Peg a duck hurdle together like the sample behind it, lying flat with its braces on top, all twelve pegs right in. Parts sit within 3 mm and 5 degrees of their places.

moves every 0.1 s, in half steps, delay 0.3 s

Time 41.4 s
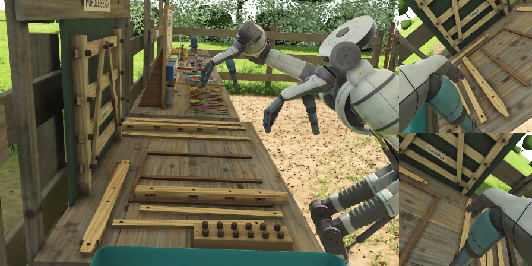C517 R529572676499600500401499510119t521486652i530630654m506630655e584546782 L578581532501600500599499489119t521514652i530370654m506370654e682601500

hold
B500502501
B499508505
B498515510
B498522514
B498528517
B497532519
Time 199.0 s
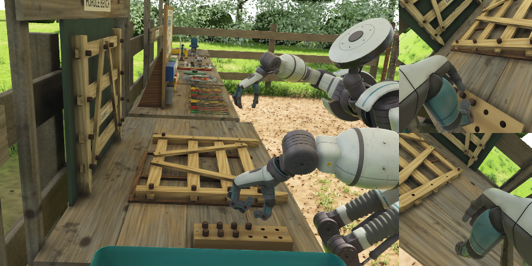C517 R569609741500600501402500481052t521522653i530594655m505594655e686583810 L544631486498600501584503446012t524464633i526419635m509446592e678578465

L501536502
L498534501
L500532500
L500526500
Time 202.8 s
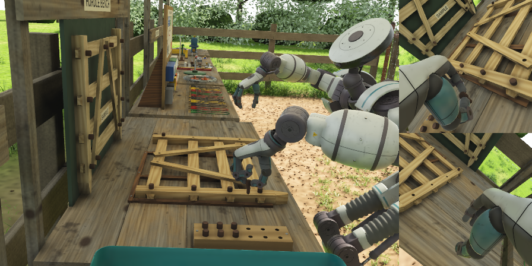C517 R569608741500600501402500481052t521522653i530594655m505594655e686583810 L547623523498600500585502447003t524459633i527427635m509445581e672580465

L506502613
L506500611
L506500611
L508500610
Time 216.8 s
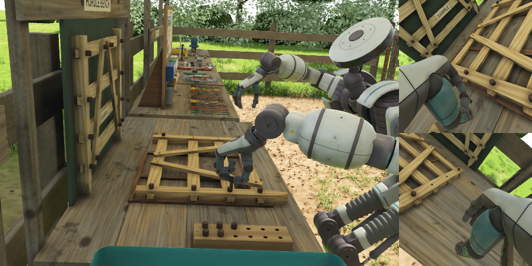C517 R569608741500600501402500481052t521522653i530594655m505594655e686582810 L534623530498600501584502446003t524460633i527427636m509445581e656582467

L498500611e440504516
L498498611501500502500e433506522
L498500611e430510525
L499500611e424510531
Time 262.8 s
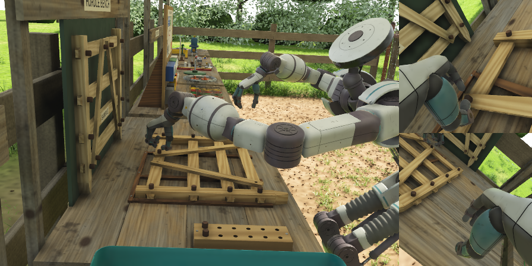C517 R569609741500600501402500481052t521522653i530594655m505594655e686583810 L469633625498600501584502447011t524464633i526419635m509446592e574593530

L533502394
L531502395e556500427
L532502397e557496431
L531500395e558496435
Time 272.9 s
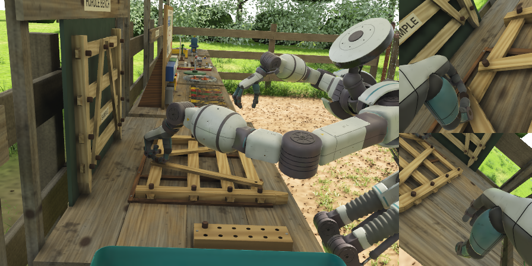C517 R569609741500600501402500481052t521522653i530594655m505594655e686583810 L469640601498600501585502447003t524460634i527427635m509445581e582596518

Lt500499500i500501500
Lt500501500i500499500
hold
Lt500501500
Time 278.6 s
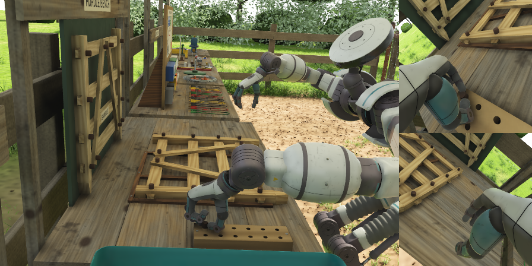C517 R569609741500600501402500481052t521522653i530594655m505594655e686583810 L514642486498600501585502447006t524461633i527424635m508446593e648589470

Lt500499498i500502498m500500498
Lm500501496
Lt501496499i501503499
Lm500500496
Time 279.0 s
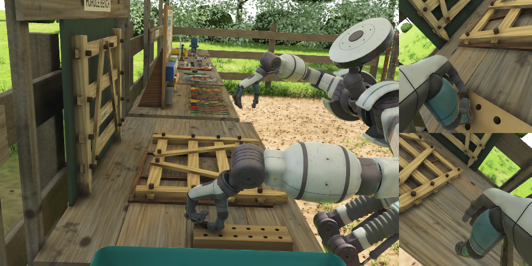C517 R569609741500600501402500481052t521522653i530594655m505594655e686583810 L514642486498600501585502447005t524462633i527427635m508446592e648589470

Lm500500496
Li500503499m500500496
L500496500m500500496
L500480500t500497499m500500496
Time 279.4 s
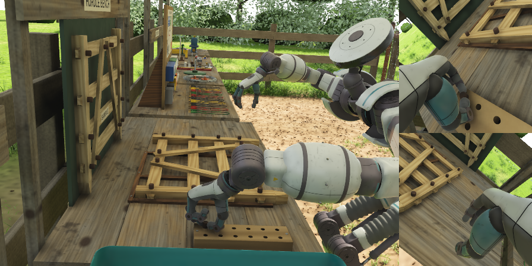C517 R569609741500600501402500481052t521522653i530594655m505594655e686583810 L514642486498600501585502447004t524460632i527427635m508446587e648589470

L500462500
L500446500m500499498
L503440503
L510436520
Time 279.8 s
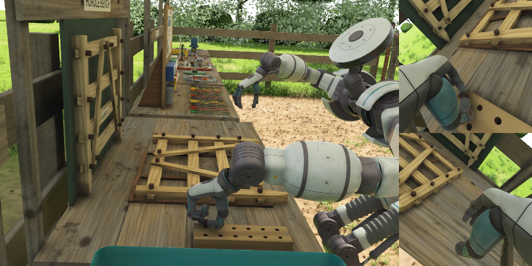C517 R569609741500600501402500481052t521522653i530594655m505594655e686583810 L514638486498600501585502447003t524460633i527427635m508446582e648588470

L523438541
L538460566
L550486583
L555500594
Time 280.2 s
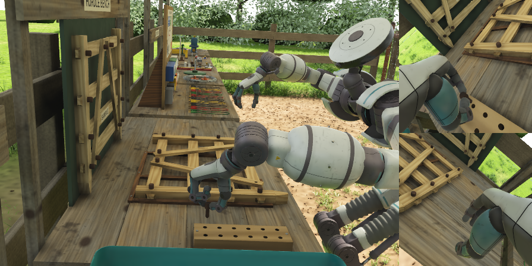C517 R569609741500600501402500481052t521522653i530594655m505594655e686583810 L516625490498600501585502447004t524460633i527427635m508445581e649586469

L553502595
L553502595
L553500595
L555500594
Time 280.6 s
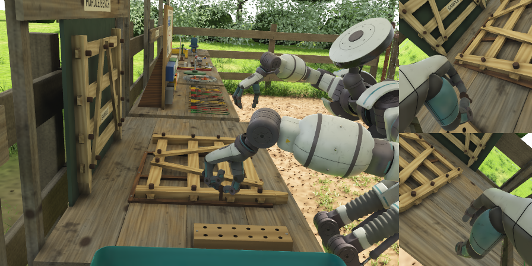C517 R569609741500600501402500481052t521522653i530594655m505594655e686583810 L528623509498600500585502447004t524460633i527427635m508445581e658584467

L555500594
L553500593
L553500593
L553502595
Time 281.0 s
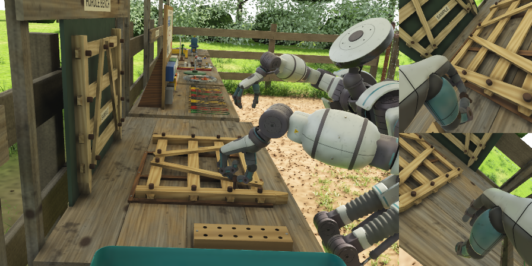C517 R569609741500600501402500481052t521522653i530594655m505594655e686583810 L539623529498600500585502447004t524460633i527427635m508445581e664582466

L555502594e496494499
L555500594
L551500589
L539514568
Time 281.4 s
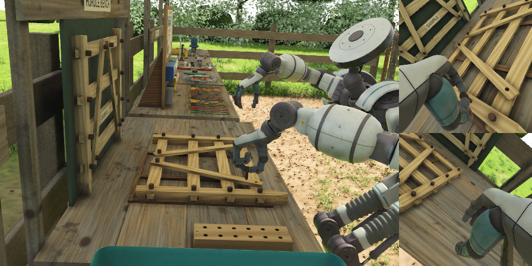C517 R569609741500600501402500481052t521522653i530594655m505594655e686583810 L551623549498600500585502447004t524460633i527427635m508445581e664582466

L523524543
L510520518
L504508505
hold
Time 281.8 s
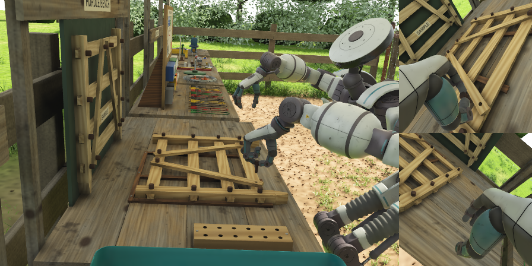C517 R569609741500600501402500481052t521522653i530594655m505594655e686583810 L560626564498600500585502447004t524460633i527427635m508445581e661583466

hold
L498516501
L498532499
L499534498
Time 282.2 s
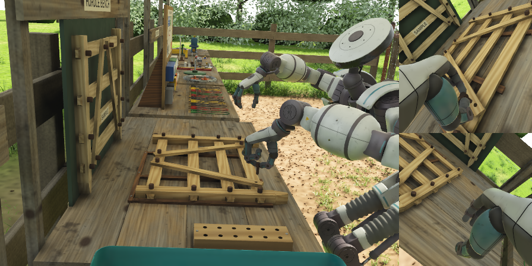C517 R569608741500600501402500481052t521522653i530594655m505594655e686583810 L560627564498600501585502447004t524460633i527427635m508445581e661583466

L500528500
L502522499
L499520498
L499518498
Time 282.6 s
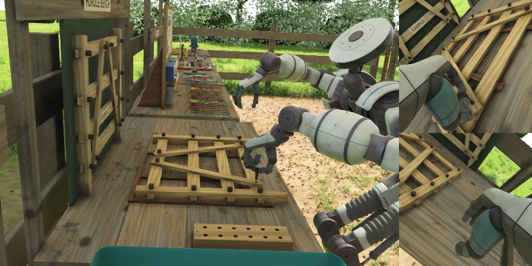C517 R569608741500600501402500481052t521522653i530594655m505594655e686583810 L560633564498600501585502447004t524460633i527427635m508445581e662584466

L499518498
L499522498
L499524498
L500516500
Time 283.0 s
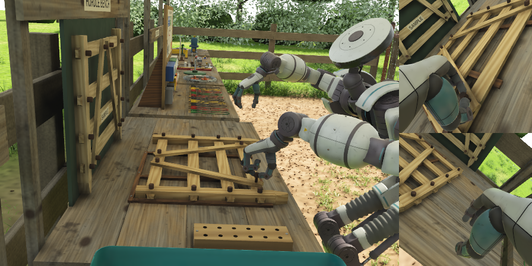C517 R569609741500600501402500481052t521522653i530594655m505594655e686583810 L560637564498600501585502447004t524460633i527427635m508445581e662584466

hold
hold
hold
Lt500498500i500502500
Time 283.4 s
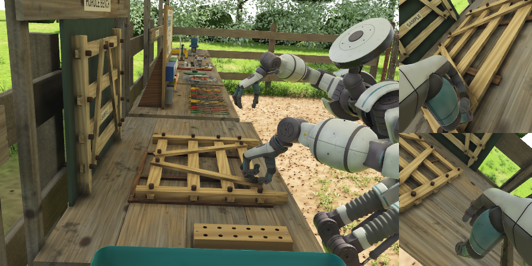C517 R569609741500600501402500481052t521522653i530594655m505594655e686583810 L560640564498600501585502447004t524460632i527427635m508445581e662585466

Lt501500500i500501500
Lt500501500i500499500
hold
Lt500501499i500499499
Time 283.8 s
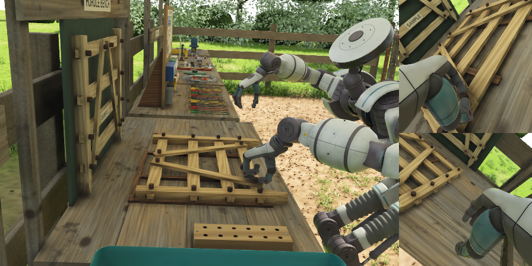C517 R569609741500600501402500481052t521522653i530594655m505594655e686583810 L560640564498600501585502447004t524461633i527427636m508445581e662585466

Lt500502500i500498500
Lt500505501i499495500
Lt500504500
Lt500502500i499495500m500501505
Lt500499500m500500507
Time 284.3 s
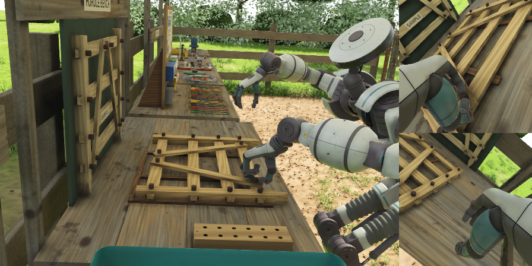C517 R569609741500600501402500481052t521522653i530594655m505594655e686583810 L560640564498600501585502447007t524463632i527425635m508445581e662585466

Lm500500508
Lm500500506
Lm500500505
hold
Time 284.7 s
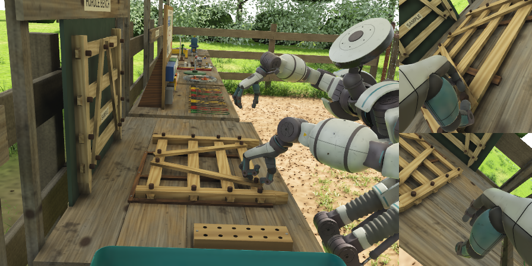C517 R569609741500600501402500481052t521522653i530594655m505594655e686583810 L560640564498600501585502447012t524465633i526419635m508446587e662585466

hold
L500474500
L501446498
L504426484500498500500
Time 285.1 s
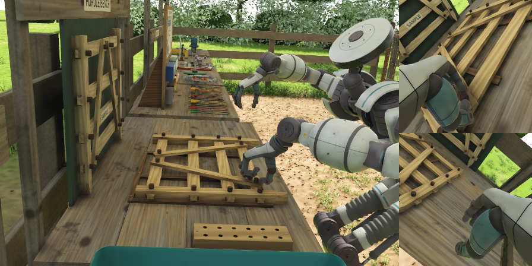C517 R569609741500600501402500481052t521522653i530594655m505594655e686583810 L560640564498600501585502447012t524464633i526419635m508446593e662585466

L507422467500494500500t500502500i500498500
L513440440500490500500t500506500i499495500
L519464415499486498500t500509501i499492500
L523478401499484498500t500511503i499490501
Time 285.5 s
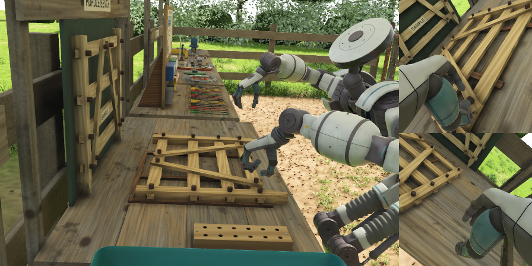C517 R569609741500600501402500481052t521522653i530594655m505594655e686583810 L560629562498600501585502448012t524464633i526419635m508446593e665582466

L523478401499484498500t497511507i498489506e587472499
L521478402499484498500t498510511i498492509e578478504
L519478403500484500500t496506509e575482507
L521478402500484500500t499503504i498497505e569486509
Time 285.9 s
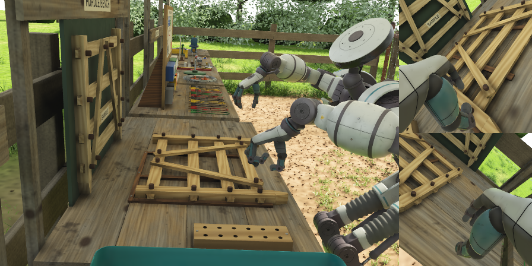C517 R569609741500600501402500481052t521522653i530594655m505594655e686583810 L564621544498600501590502457027t524475635i525409636m508446593e683575465

L523478401499484498500t500501501e565484510
L521478402498484499500e555486511
L522480404498484499500t501501500
L520476404499484498500
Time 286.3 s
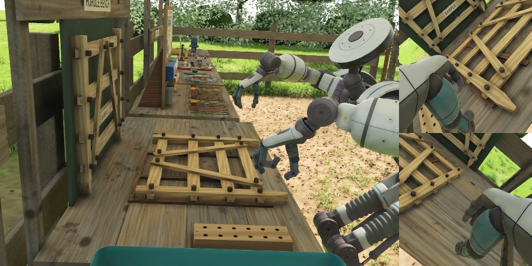C517 R569608741500600500402500481052t521522653i530594655m505594655e686582810 L569616523499600501595502468039t521483645i522401646m508446593e699572466

L520480406499484498500
L517484422499486498500
L512488442498490501500
L506492471
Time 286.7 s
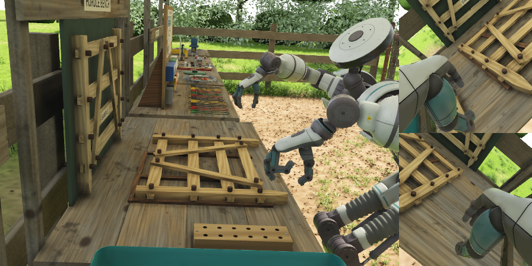C517 R569609741500600501402500481052t521522653i530594655m505594655e686583810 L573611502500600501598500479040t522483645i522401646m508446593e710569469

Le504506501
L500500500
hold
hold
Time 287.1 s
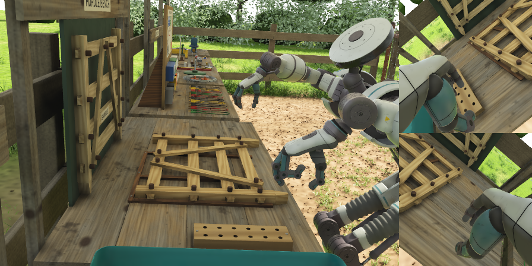C517 R569608741500600501402500481052t521522653i530594655m505594655e686583810 L575609492499600500599501485040t522484645i522401646m508446593e713568470

hold
hold
hold
hold
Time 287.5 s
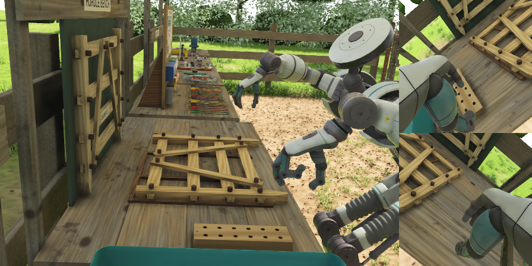C517 R569608741500600501402500481052t521522653i530594655m505594655e686583810 L575609492500600500599500485040t522484645i522401646m508446593e713569470

hold
hold
hold
hold
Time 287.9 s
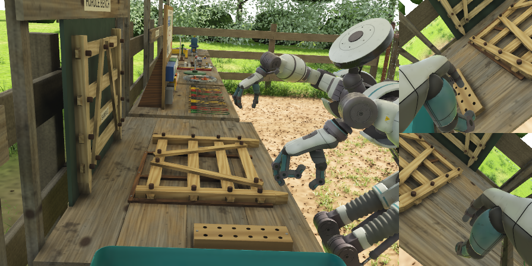C517 R569609741500600501402500481052t521522653i530594655m505594655e686583810 L575609492500600500599500485040t522484645i522401646m508446593e713569470

hold
hold
hold
hold
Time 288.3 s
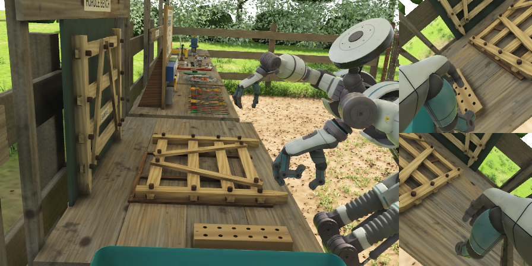C517 R569609741500600501402500481052t521522653i530594655m505594655e686583810 L575609492500600500599500485040t522484645i522401646m508446593e713569470

done
